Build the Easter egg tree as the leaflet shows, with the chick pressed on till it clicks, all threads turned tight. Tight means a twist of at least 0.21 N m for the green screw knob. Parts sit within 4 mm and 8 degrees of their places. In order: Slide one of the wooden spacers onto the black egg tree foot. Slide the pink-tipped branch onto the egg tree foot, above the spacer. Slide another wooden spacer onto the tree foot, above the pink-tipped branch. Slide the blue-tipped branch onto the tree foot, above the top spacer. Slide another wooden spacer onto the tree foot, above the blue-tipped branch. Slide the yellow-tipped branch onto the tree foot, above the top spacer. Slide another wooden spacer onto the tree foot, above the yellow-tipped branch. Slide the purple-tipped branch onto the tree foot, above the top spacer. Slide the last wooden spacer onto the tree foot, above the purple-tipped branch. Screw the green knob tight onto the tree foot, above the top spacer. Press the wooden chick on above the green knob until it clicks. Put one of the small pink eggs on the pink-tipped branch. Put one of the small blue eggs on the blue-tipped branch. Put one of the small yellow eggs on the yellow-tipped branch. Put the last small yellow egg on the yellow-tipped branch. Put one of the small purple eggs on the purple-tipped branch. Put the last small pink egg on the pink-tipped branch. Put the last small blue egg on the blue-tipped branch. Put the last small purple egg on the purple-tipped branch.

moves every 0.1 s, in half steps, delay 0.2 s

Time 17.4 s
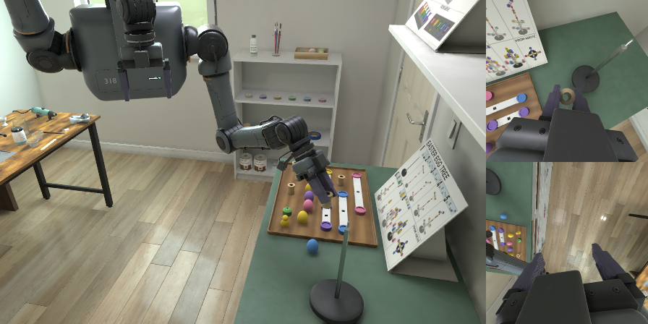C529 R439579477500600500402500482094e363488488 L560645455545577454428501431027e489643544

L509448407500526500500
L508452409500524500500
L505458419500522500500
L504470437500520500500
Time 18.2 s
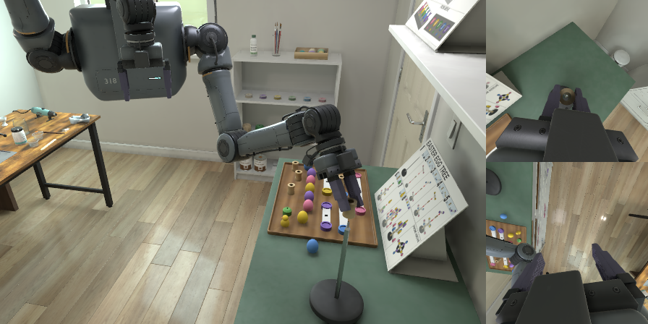C529 R439579477500600500402500482094e363488487 L563628421528577442410500457027e494630509

L499502498
hold
hold
L500502500
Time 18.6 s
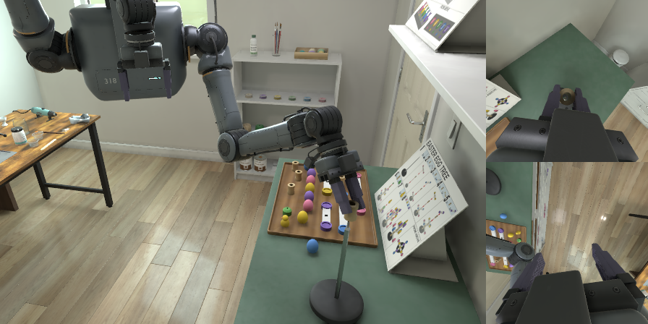C529 R439579477500600500402500482094e363488487 L563628420528576442410500457027e494630509

L498506501
L498516501
L498524501
L498528501
L498528501
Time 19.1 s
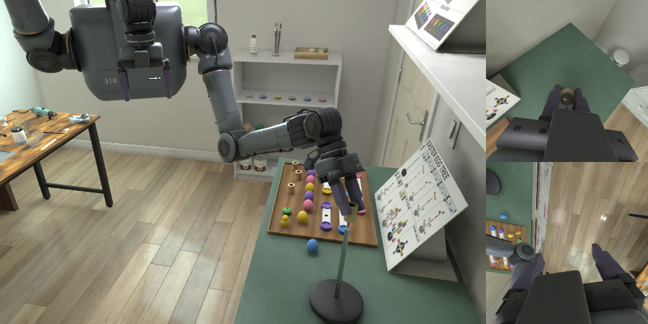C529 R439579477500600500402500482094e363488487 L563630420528576442410500457027e493630510

L500524500
L500520500
L500526500
L501542502
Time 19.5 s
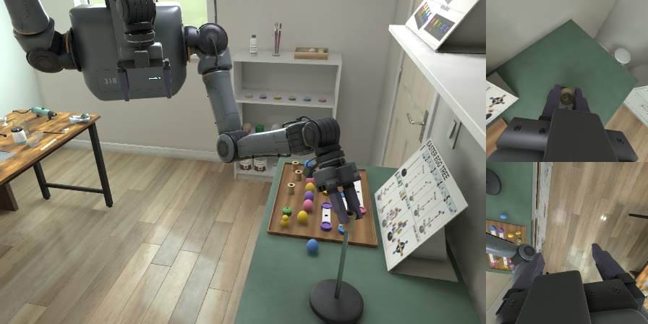C529 R439579477500600500402500482094e363488487 L562637420528576442410500457027e492632513

L499580503
L499602503
L500604500
L502602499
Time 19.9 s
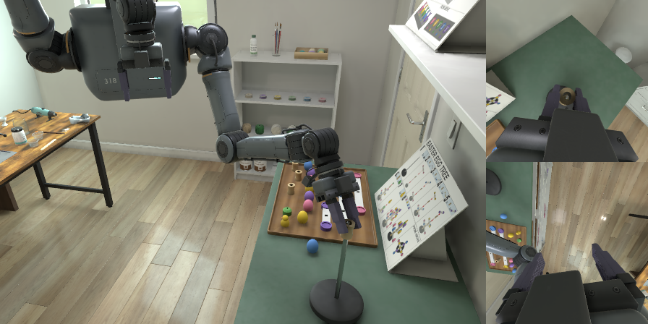C529 R439579477500600500402500482094e363488487 L562648420528576442410500457028e491635518

L500602500
L501602502
L500598500
L500596500
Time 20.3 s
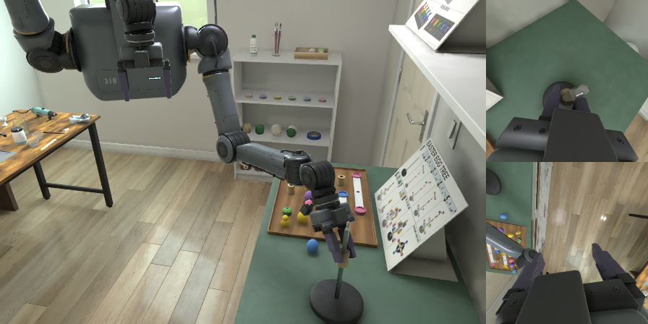C529 R439579477500600500402500482094e363488487 L563671420528577442410500457028e492637522

L501582502
L500564500
L500542500
L501522502500500500514
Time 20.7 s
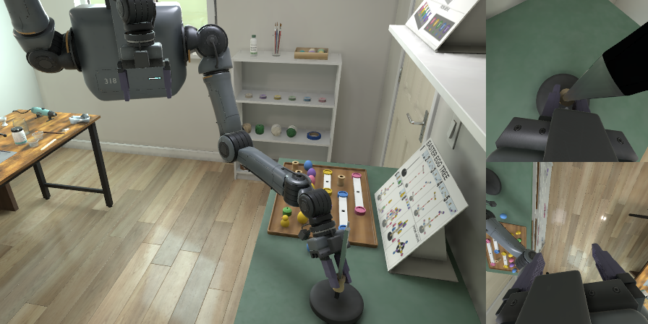C529 R439579477500600500402500482094e363488487 L562690420528576442410500457028e493637523

L500508500
hold
L500500500
L500500500
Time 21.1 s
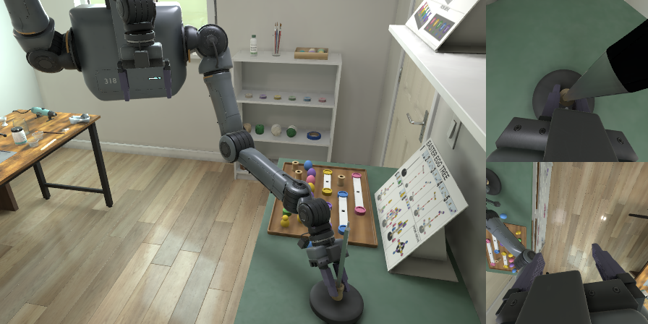C529 R439579477500600500402500482094e363488487 L563695420528576441410500457028e494636523

hold
hold
hold
L497496508
L492490518
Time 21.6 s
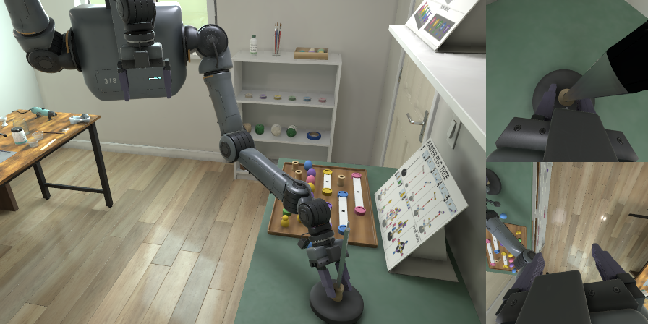C529 R439579477500600500402500482094e363488487 L563695420528576442410500457042e494636523

L489482532503498501500
L490472547503496501500e467516532
L500466562503490503500
L512466572506482504500
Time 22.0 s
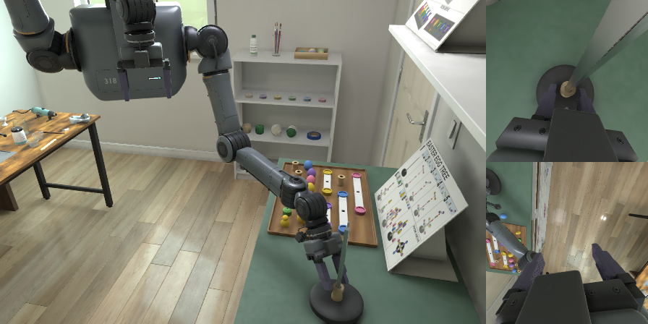C529 R439579477500600500402500482094e363487487 L561691427528577443410500456042e489639528

L529464581510474505500
L537462586512470508500
L542464589510466509500
L544466588509466507500
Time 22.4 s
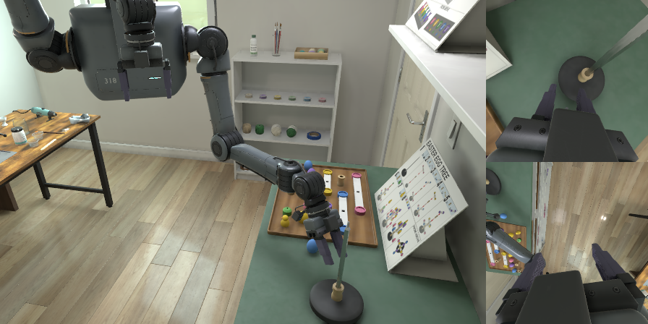C529 R439579477500600500402500482094e363487487 L566683444534582453419500441042e485642536

L545470584509466507500
L545474579507464508500
L546478577505464507500
L546482575504464505500
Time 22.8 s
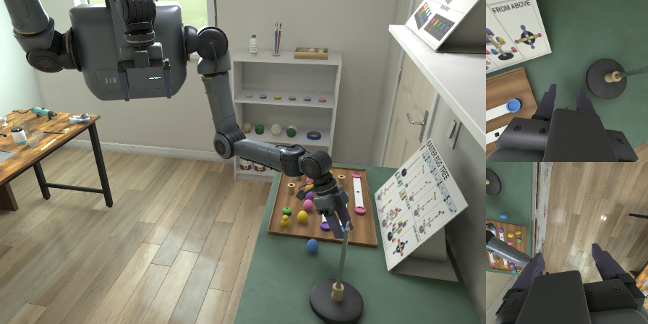C529 R439579477500600500402500482094e363487487 L575676463539586468438499422042e489642542

L546486570503464503500
L545490567503464501500
L541492563503464501500
L539494562501464502500
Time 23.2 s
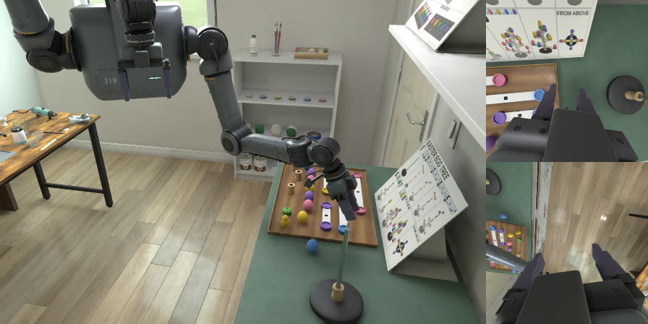C529 R439579477500600500402500482094e363487487 L585672479544588481462500408042e496641549

L538496560501464502500
L535500557500464500500
L531502554501464497500
L524506553502464499500
